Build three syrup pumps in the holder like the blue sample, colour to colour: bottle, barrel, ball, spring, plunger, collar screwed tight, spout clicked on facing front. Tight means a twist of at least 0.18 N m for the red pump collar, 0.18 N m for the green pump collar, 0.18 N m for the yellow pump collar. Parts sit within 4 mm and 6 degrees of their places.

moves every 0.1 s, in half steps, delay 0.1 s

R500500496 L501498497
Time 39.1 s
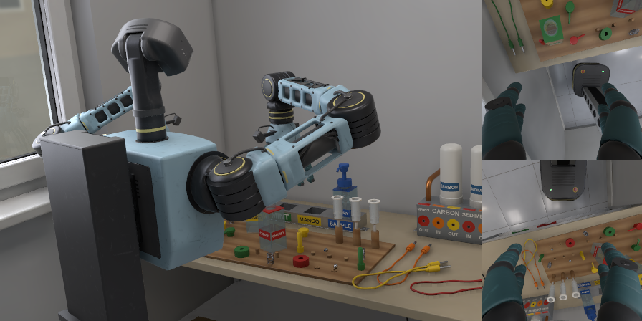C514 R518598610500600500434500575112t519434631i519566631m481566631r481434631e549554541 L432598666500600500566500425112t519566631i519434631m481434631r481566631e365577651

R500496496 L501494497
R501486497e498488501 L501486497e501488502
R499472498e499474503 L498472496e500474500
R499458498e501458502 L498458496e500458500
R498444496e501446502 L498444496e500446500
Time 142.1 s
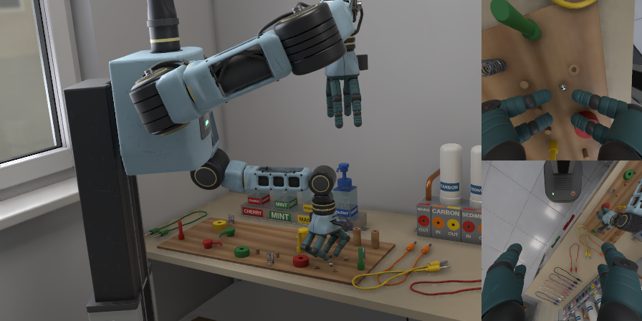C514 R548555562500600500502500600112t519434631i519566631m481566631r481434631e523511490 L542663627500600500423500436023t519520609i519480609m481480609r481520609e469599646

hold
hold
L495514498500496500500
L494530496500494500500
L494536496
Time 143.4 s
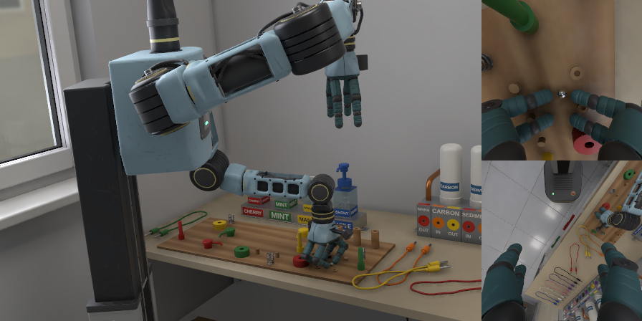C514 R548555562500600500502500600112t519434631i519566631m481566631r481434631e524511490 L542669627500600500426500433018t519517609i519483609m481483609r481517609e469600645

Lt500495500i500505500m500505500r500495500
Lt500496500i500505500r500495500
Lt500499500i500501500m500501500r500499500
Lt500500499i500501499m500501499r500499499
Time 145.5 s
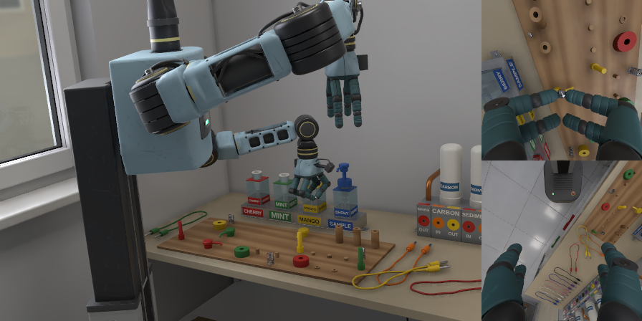C514 R548555562500600500502500600112t519434631i519566631m481566631r481434631e524511490 L539635675500600500426500433008t519511609i519488609m481491608r481509608e462588669

L503454642
L505462643
L513474642
L517486636
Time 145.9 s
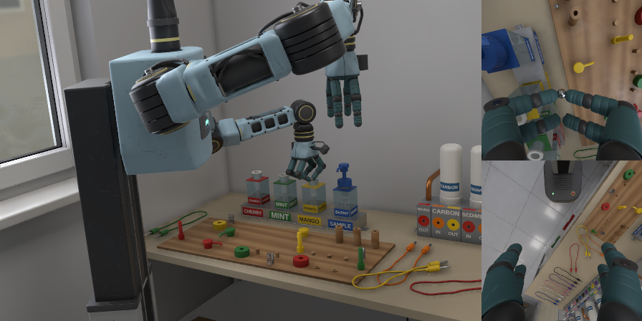C514 R548555562500600500502500600112t519434631i519566631m481566631r481434631e524511490 L539628698500600499426499433008t519511609i519488609m481491608r481509608e466581677

L520504611
L519516581
L513516547
hold
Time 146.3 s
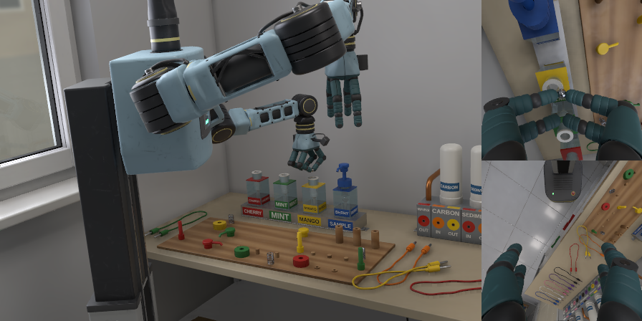C514 R548555562500600500502500600112t519434631i519566631m481566631r481434631e523511490 L542628718499600499426499433008t519511609i519488609m481491608r481509608e475574681

hold
hold
hold
hold
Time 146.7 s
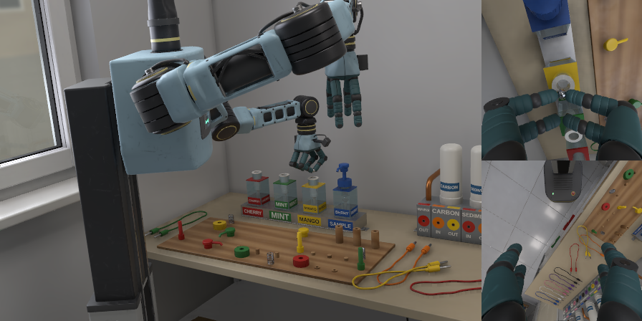C514 R548555562500600500502500600112t519434631i519566631m481566631r481434631e523511490 L543629720500600500426500433008t519511609i519488609m481491608r481509608e477573681

hold
L498500496
hold
L498498496
L498498496
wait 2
L496508495
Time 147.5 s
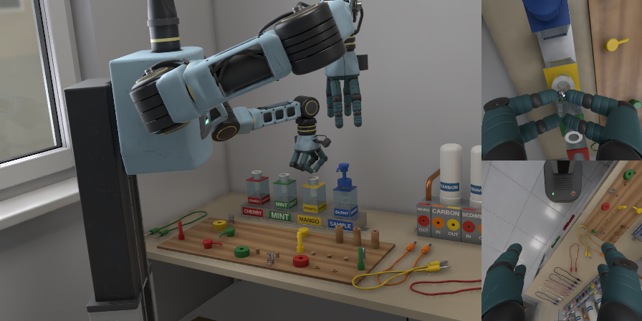C514 R548555562500600500502500600112t519434631i519566631m481566631r481434631e523511490 L544629720500600500426500433008t519511609i519488609m481491608r481509608e477573681

L493518494
L493522494
L496518495t500499500i500502498
Lt500499500i500501499
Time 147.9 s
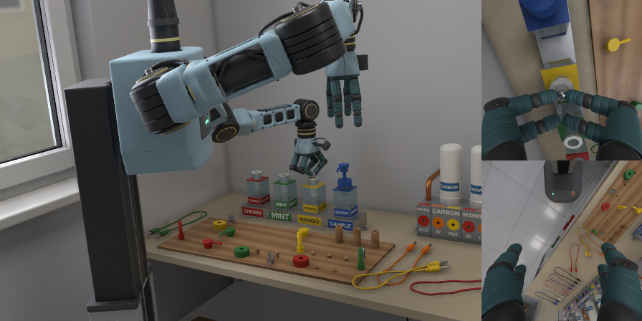C514 R548555562500600500502500600112t519434631i519566631m481566631r481434631e523511490 L543632720500600500426500433008t519511609i519488609m481491608r481509608e477574681

Lt500501500i500499500m500499500r500501500
Lt500503499i500497500m500496500r500504500
L497498499t500505499i500495500m500494500r500506500
Lm500495500r500505500
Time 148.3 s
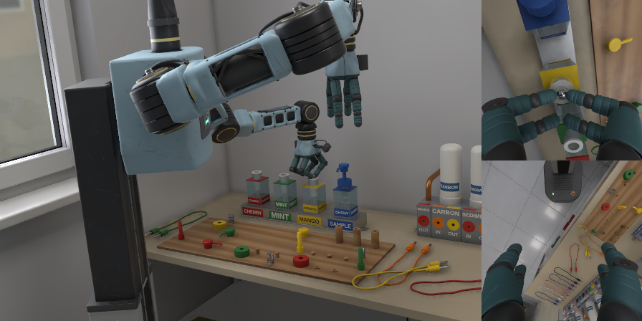C514 R548555562500600500502500600112t519434631i519566631m481566631r481434631e523511490 L543633720500600500426500433011t519513609i519486609m481489608r481511608e477575680

Li500498500m500496501r500504501
Lt500501501m500497501r500503501
L497494499
L497482497
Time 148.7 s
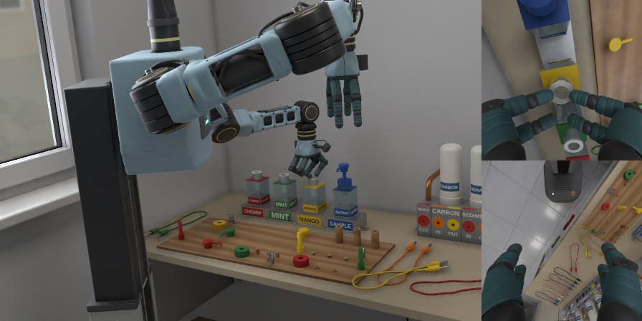C514 R548555562500600500502500600112t519434631i519566631m481566631r481434631e523511490 L543633720500600500426500433018t519517609i519483609m481484608r481516608e477575680

L497470497
L497472497
hold
L498490496
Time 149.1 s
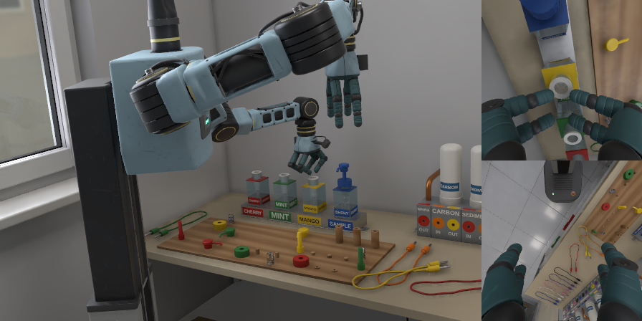C514 R548555562500600500502500600112t519434631i519566631m481566631r481434631e523511490 L543630720500600500426500433018t519517609i519483609m481484609r481516609e477574681

hold
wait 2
L497498499
L496494495500502500500t500503500i500497500m500496501r500504501
L492478480500510500500
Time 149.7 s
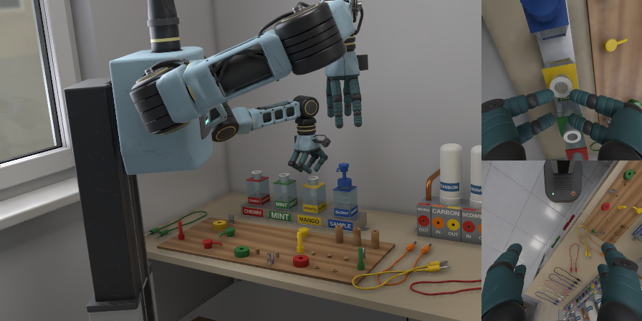C514 R548555562500600500502500600112t519434631i519566631m481566631r481434631e523511490 L543629720500600500426500433018t519517609i519483609m481484609r481516609e477574681

L488458460500522500500m500497500r500503500
L492444434499536498500
L502442417499544498500
L517446406500550500500
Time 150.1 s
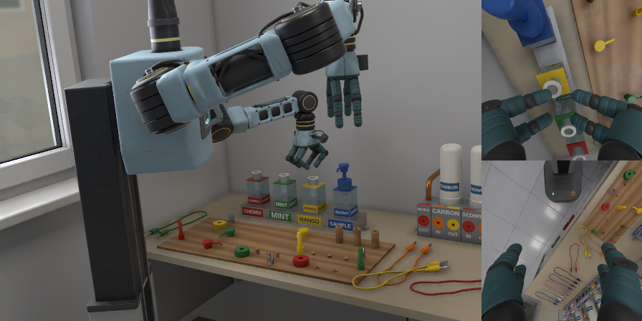C514 R548555562500600500502500600112t519434631i519566631m481566631r481434631e523511490 L542623713500600501418501443023t519520609i519480609m481480609r481520609e473574682

L531454403498552501500
L546462403498552501500
L555472403498552501500
L563484407498552501500
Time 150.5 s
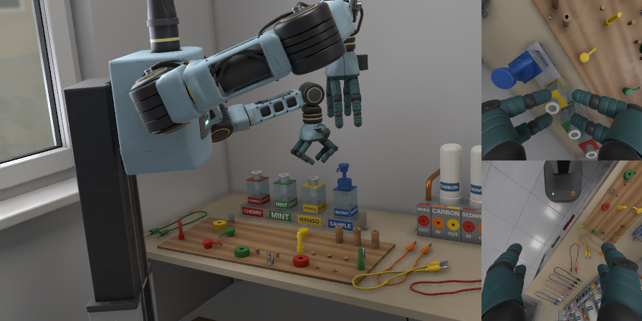C514 R548555562500600500502500600112t519434631i519566631m481566631r481434631e523511490 L548616698500600501405500468023t519520609i519480609m481480609r481520609e473574682

L566494408498554501500
L569508411499554498500
L569524415499554498500
L565542423499552498500
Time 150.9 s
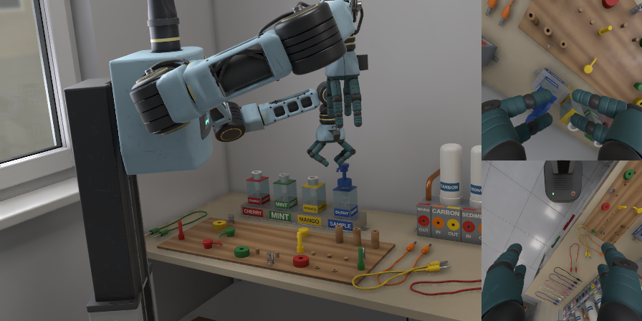C514 R548555562500600500502500600112t519434631i519566631m481566631r481434631e523511490 L559616684499600500400499497023t519520609i519480609m481480609r481520609e482574679

L560558430499552498500
L552576442499552498500
L543588452499552498500
L532598463499552498500
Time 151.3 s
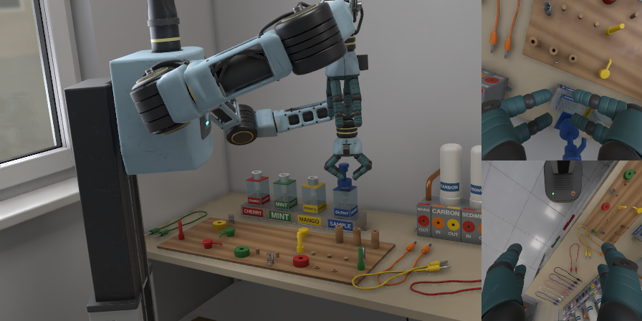C514 R548555562500600500502500600112t519434631i519566631m481566631r481434631e523511490 L569626673499600500403499525023t519520609i519480609m481480609r481520609e491576673

L522602474499552498500
L513598484501548497500
L505586491501540497500
L500558496501528497500
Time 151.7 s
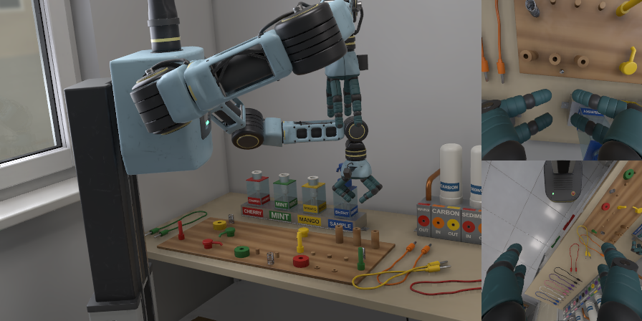C514 R548555562500600500502500600112t519434631i519566631m481566631r481434631e523511490 L573642670499600500414500551023t519520609i519480609m481480609r481520609e496578668

hold
hold
hold
hold
